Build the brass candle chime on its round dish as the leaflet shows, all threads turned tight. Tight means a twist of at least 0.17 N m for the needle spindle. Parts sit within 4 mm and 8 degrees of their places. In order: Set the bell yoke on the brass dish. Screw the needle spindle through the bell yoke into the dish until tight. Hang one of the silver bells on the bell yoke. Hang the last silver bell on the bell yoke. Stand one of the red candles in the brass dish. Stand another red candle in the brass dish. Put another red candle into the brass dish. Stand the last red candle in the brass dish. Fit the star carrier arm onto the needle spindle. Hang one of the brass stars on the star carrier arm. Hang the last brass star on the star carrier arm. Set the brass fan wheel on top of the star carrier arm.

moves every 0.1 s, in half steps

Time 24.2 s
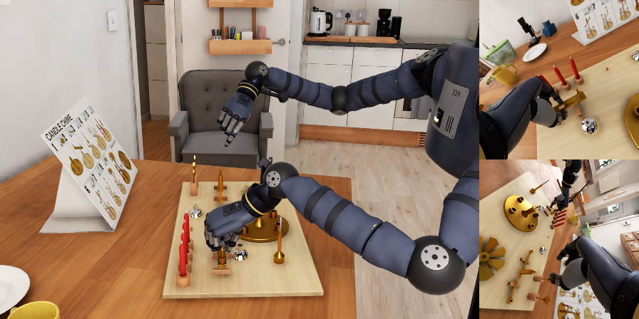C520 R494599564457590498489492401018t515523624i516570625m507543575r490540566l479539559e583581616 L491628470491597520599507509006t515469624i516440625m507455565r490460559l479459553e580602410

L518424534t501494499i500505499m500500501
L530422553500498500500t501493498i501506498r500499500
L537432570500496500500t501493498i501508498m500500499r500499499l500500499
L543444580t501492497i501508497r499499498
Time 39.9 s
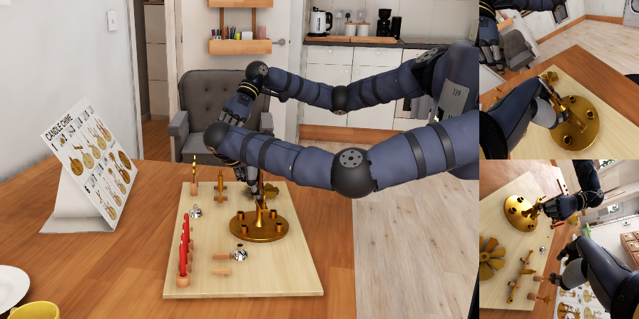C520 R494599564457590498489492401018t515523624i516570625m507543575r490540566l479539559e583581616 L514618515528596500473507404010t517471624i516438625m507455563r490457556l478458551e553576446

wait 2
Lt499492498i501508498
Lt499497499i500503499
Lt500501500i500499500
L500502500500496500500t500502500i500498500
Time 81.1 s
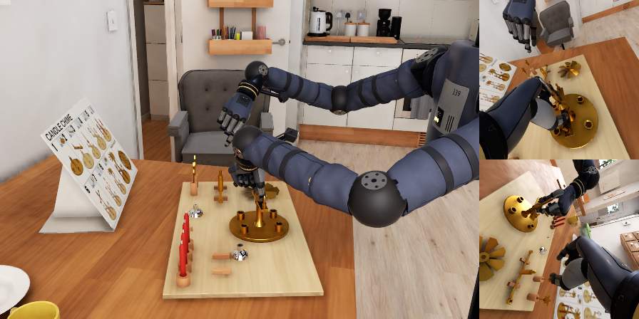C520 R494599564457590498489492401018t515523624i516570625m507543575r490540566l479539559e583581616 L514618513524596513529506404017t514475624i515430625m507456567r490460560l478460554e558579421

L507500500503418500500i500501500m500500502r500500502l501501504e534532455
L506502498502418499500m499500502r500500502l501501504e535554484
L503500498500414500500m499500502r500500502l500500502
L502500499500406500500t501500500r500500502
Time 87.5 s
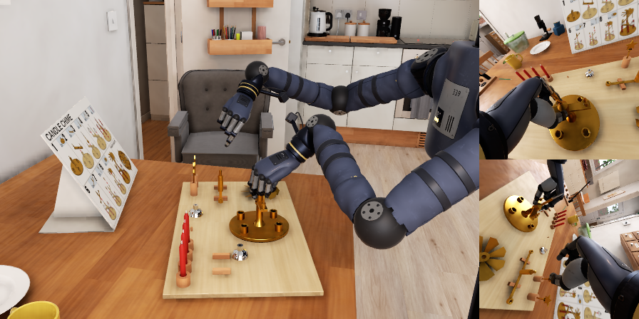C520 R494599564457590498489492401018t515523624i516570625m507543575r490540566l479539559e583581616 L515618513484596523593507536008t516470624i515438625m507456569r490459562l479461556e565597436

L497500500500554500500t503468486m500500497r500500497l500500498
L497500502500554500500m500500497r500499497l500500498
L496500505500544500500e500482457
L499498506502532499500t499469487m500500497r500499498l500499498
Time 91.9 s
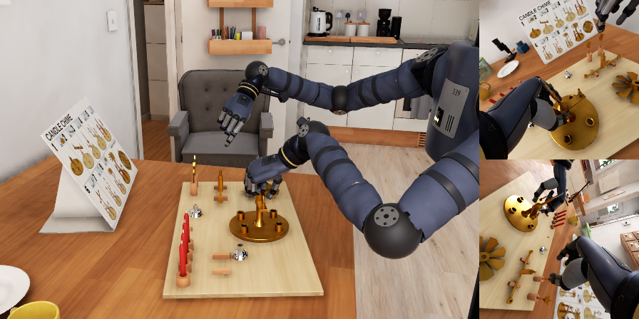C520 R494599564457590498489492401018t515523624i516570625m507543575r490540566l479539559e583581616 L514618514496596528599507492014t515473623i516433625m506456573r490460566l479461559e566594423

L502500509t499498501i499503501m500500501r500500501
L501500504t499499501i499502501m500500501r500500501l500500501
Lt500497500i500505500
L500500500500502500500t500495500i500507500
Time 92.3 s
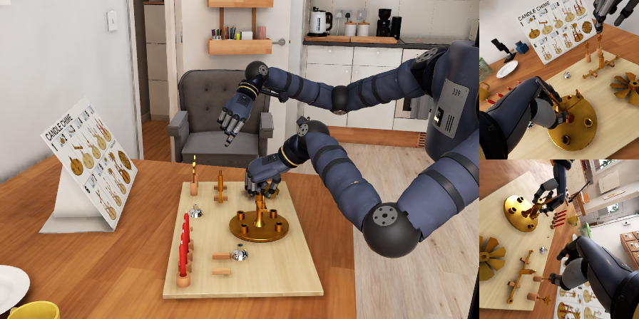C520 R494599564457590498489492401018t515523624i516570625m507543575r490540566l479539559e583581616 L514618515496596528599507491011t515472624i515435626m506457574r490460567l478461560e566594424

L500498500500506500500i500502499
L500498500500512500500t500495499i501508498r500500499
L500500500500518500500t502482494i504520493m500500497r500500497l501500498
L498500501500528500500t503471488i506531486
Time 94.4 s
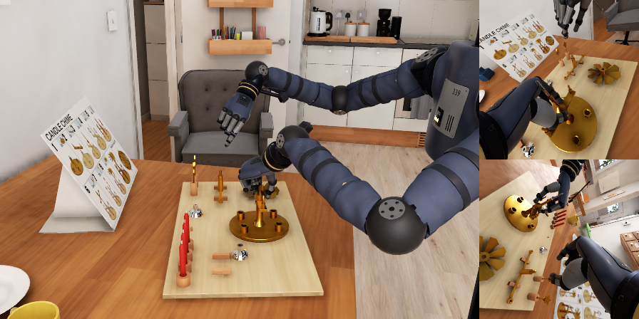C520 R494599564457590498489492401018t515523624i516570625m507543575r490540566l479539559e583581616 L514618515510596527584507446011t518472624i516437625m507456565r491459557l479460552e565588417

Lt498505500l500501503
Lt498503500m500501507l500501506
Li500499500m500501507r500500502
Lr500500502l500500504
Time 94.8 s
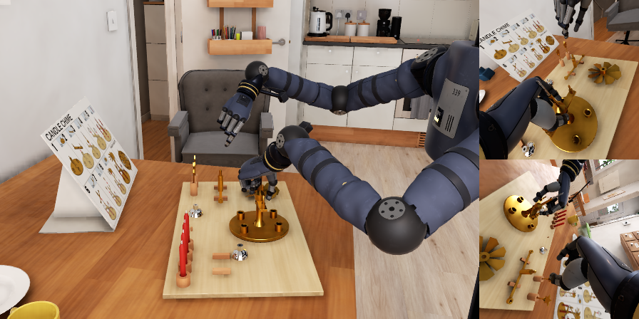C520 R494599564457590498489492401018t515523624i516570625m507543575r490540566l479539559e583581616 L514618515509596527584507446020t516478624i515429625m507457571r491460562l478461558e565588417

Lr500500502
Lm499500502r500500502
Lr500500502
Ll501500500
Lr499500502
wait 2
L500498497t500497500i500503500
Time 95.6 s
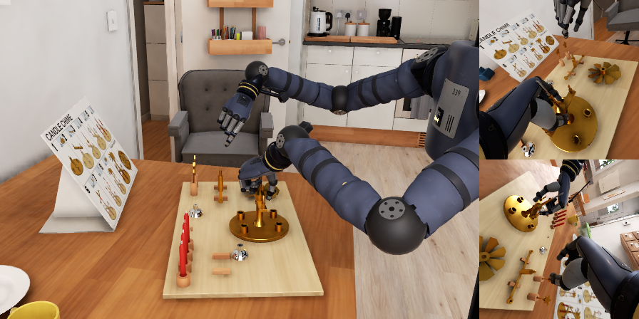C520 R494599564457590498489492401018t515523624i516570625m507543575r490540566l479539559e583581616 L514618515509596527584507446020t515478624i515429626m506457574r490460566l479461560e565588417

L498498494t500492498i501508498m500499498r500499498l500500499
L498500494t500495500i500505500m500499500r500499500l500501500
L498500494i499503500
Lt499504501i499502501r500500501l500500501
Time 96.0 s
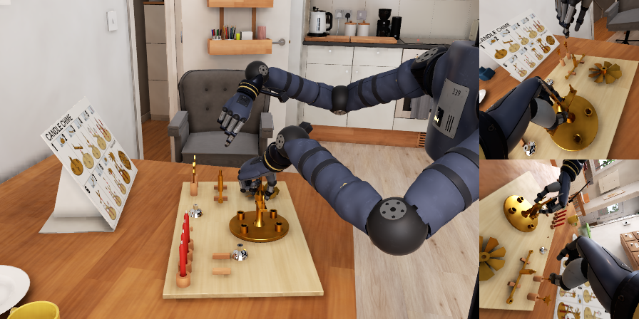C520 R494599564457590498489492401018t515523624i516570625m507543575r490540566l479539559e583581616 L514618514509596527584507446012t516473624i515434625m506456574r490459566l479461559e565588416

Li500504500
L502500499500502500500i501505500
L502500499500506500500t500490498i501509497r500500499l501500499
L500500500500512500500t502477493i503520492m500500497r500500497l501500497
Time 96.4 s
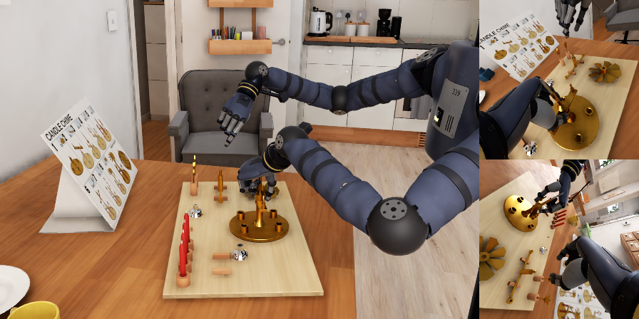C520 R494599564457590498489492401018t515523624i516570625m507543575r490540566l479539559e583581616 L514618514510596527583507445013t515474624i515436626m506456574r490460566l479461560e565587416

L501500502500518500500t504468488i506531486e493486498
L501498502500528500500t504469487i506531485m500500497r500500497l501500497
L501498502500536500500t503470488m500500497r500500497
L502498503500540500500m500500497l501500498
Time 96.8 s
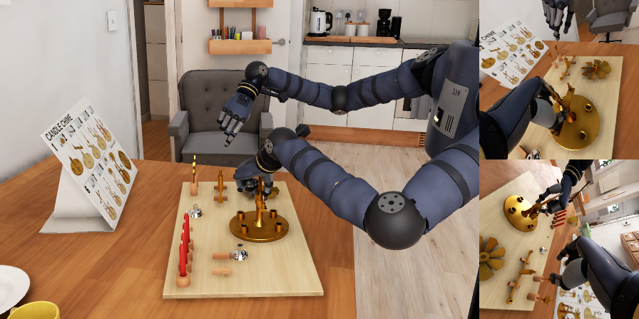C520 R493599564457590498489492401018t515523624i516570625m507543575r490540566l479539559e583581616 L513618513515596524571507430008t517469623i515438625m506456570r490460562l479461556e563584416

L504498505500540500500m500500497r500500497l500500498
L504498505502534499500t499471488m500500497l500500498
L506498505502526499500
L505498504500518500500t497471487i506531485m500500497r500499497l500499498
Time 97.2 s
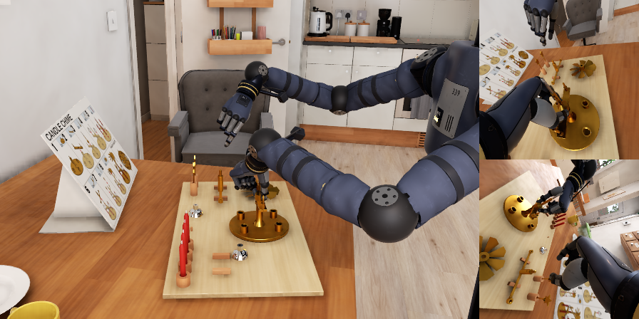C520 R494599564457590498489492401018t515523624i516570625m507543575r490540566l479539559e583581616 L513618514520596520553507415008t519469624i515438625m506456567r490460559l479461554e561583418

L504498502500510500500
Lm500500497
Lt497471488m500499498r500499499l500499499
hold
hold
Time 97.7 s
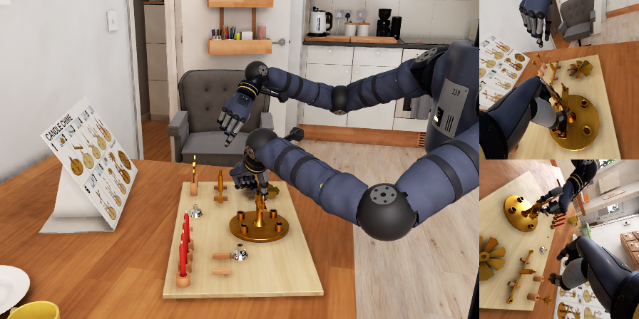C520 R494599564457590498489492401018t515523624i516570625m507543575r490540566l479539559e583581616 L513618514521596520549507413008t519469624i515438625m506455563r490459557l478459552e561583419

L503498500500510500500r499499499l500499499
L503498500500518500500
L502498503499528498500
L502498503500534500500t495471488i506532485r500499500
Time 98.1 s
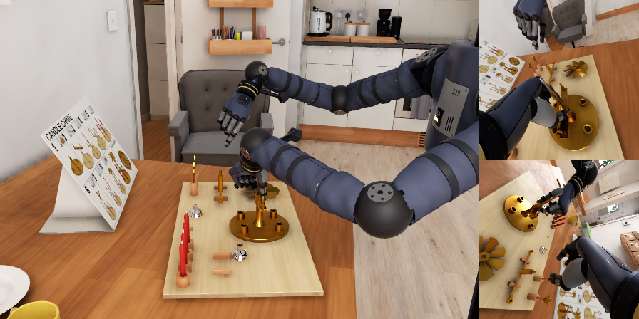C520 R494599564457590498489492401018t515523624i516570625m507543575r490540566l479539559e583581616 L513618514523596517539507408008t519469624i515438625m506455563r489458556l478458551e560582422

L501498502500530500500
L503498500500522500500
L503498500500514500500
hold
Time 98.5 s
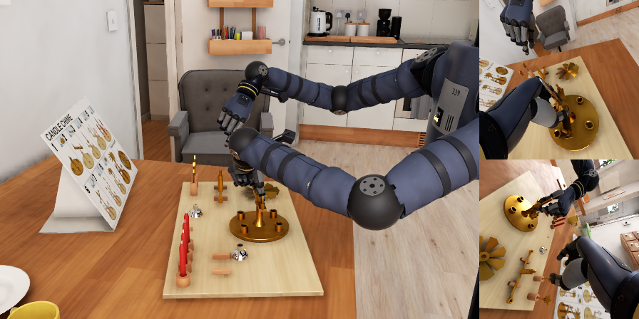C520 R494599564457590498489492401018t515523624i516570625m507543575r490540566l479539559e583581616 L513618514525596513523507403008t519469624i515438625m506455563r490457556l478458551e558582426

Lt493471487
hold
Lt497478492i505525490
Lt498492498i502509498
Lt500501500i500499500
Lt499502500i500498500
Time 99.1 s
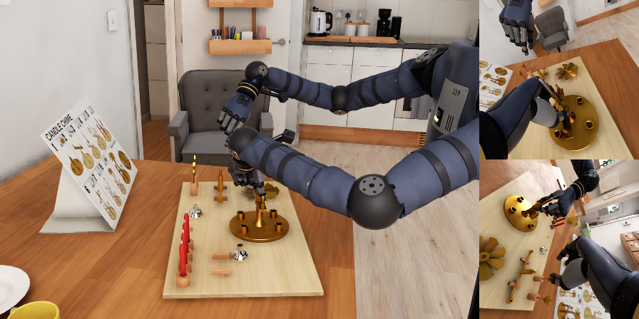C520 R494599564457590498489492401018t515523624i516570625m507543575r490540566l479539559e583581616 L514618514526596513523507403010t520470624i515436625m506455563r490457556l478458551e558582426

Lt499503500i500497500
Lt500504500i500497500
Lt498506500i500494500m500502503r500502503l501502504
Lt497504500i500496500m500501504r500503504l500501503
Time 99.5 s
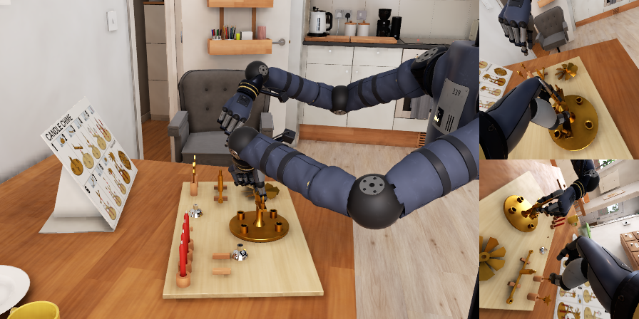C520 R494599564457590498489492401018t515523624i516570625m507543575r490540566l479539559e583581616 L514618514526596513522507403016t519475624i515432625m506455564r490458557l478459552e558582427

Lm500502508r500502507l501502506
Lt498501500m500501507l500501503
Lm500500503r500500504l500500503
Lt499500500m500500502l500500502
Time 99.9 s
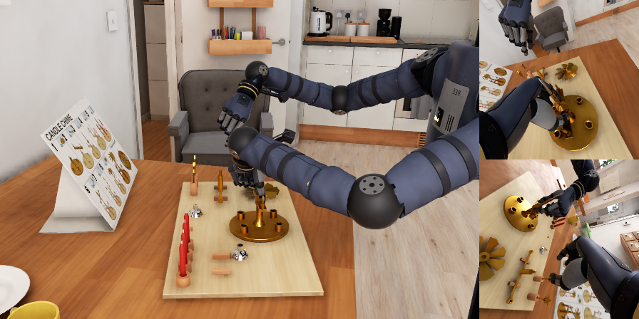C520 R494599564457590498489492401018t515523624i516570625m507543575r490540566l479539559e583581616 L514618514526596513522507403019t516477624i515429625m506457571r490460564l478460557e558582427

Lm500500502r500500502
Ll501500501
Lm500499502l501500501
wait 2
L502500499500480500500t500498500i500503500
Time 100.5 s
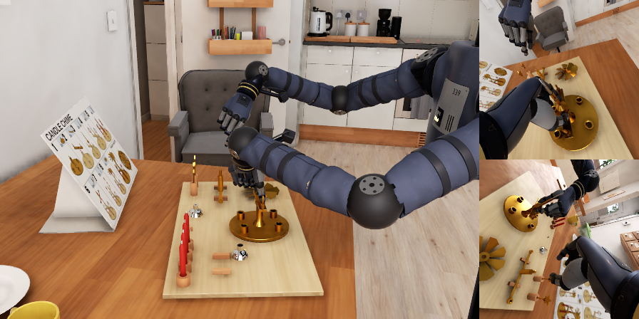C520 R494599564457590498489492401018t515523624i516570625m507543575r490540566l479539559e583581616 L514618514525596513524507403019t516477624i515429625m506457574r490460566l479461559e558582427

L500500497500458500500t500494499i501507499m500500498r500500499l500500499
L504500495498436501500t500498500i500502500m499500500r501500500l500500501
L506500495498422501500t499499500i499502500m500500501r500500501e532532459
L506498498503430500500t499498501i499503501r500500501e532542479
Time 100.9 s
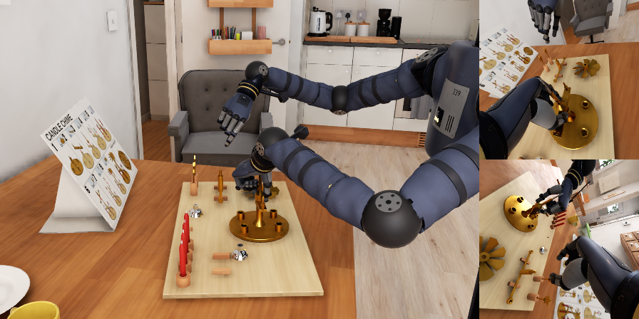C520 R494599564457590498489492401018t515523624i516570625m507543575r490540566l479539559e583581616 L514618514516596523566507425014t515474624i515433626m506457574r490460566l479461560e563585418

L502498499503444500500i499500500
L499500498500464500500t500496500
L500502500500482500500t500495500i500499499
L501500502t501496499i501505499
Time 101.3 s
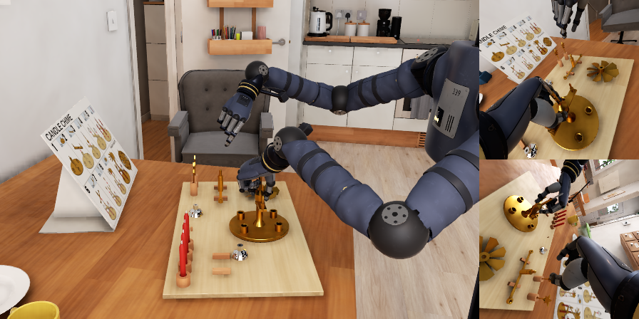C520 R494599564457590498489492401018t515523624i516570625m507543575r490540566l479539559e583581616 L514618514510596527581507442011t515471625i515433625m506456575r490460566l479461560e566589417

L501500502499502498500t502484495i503518495m500500497r500500498l500500498
L498500501499510498500t503472489i505528490r500500497
L498500501500518500500t504468486i506531486m500500497r500500497l501500497
L502498503501528502500m500500497r500500497
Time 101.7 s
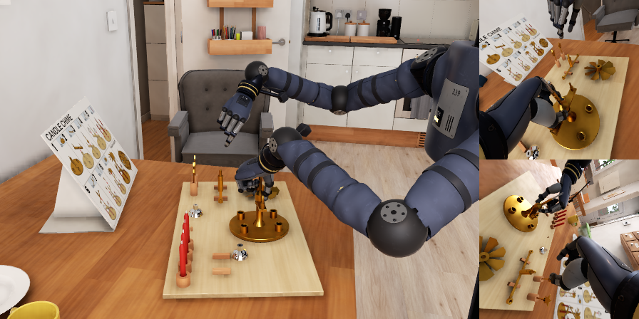C520 R494599564457590498489492401018t515523624i516570625m507543575r490540566l479539559e583581616 L514618513513596525576507435008t517469624i517436625m506456571r490460563l479461557e565589417

L502498506500536500500t502468486m500500497r500500497l501499497
L501500504500540500500t502471488i506528488m500500497r500500497
L501500504500540500500t502470487i506529487m500500497r500500497l500500498
L504498505500534500500t501469486i506530486m500500497r500500497l500500498
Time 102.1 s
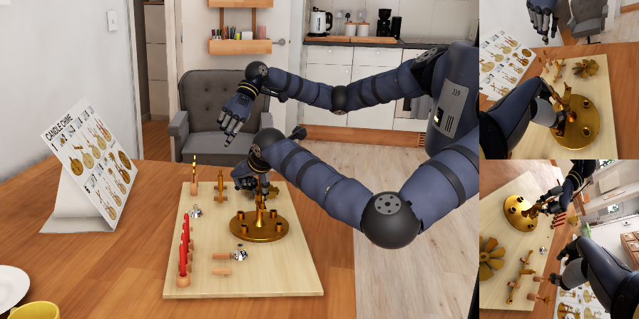C520 R493599564457590498489492401018t515523624i516570625m507543575r490540566l479539559e583581616 L513618513519596520556507417007t519468624i515437625m507456567r490460560l479460554e563586419

L505498506502526499500t499469486m500500497l500500498
L506498505502518499500m500500497r500499498l500499498
L505498504500512500500
Lt498469486m500499498r500499499l500499499
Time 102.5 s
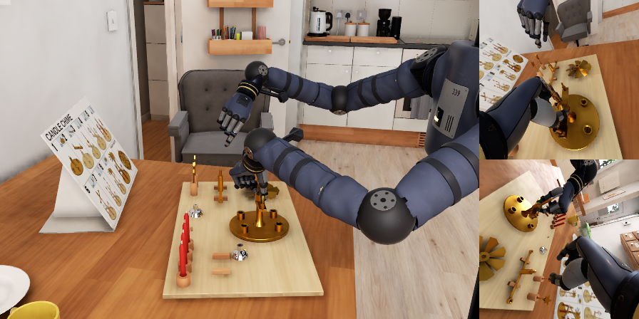C520 R494599564457590498489492401018t515523624i516570625m507543575r490540566l479539559e583581616 L513618514521596519546507412007t519469624i515437625m507456564r490459557l479459552e562585421

hold
Lt497469486r499499499l500499499
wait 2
L504498502500508500500i506531486r500498499
L502498503500516500500
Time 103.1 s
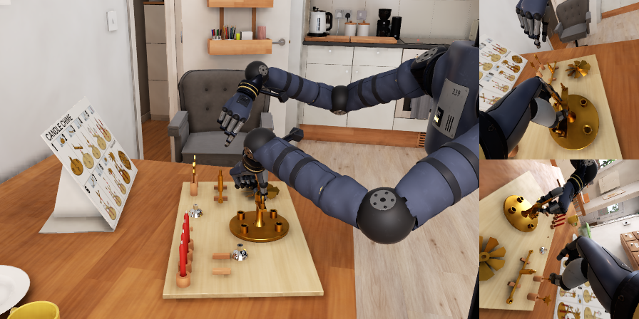C520 R494599564457590498489492401018t515523624i516570625m507543575r490540566l479539559e583581616 L514618514521596518544507411007t518468624i515437625m507455563r490458556l478458551e561585421

L501500502499526498500
L501498502500534500500
L500498503500532500500t497470487
L500498503500524500500
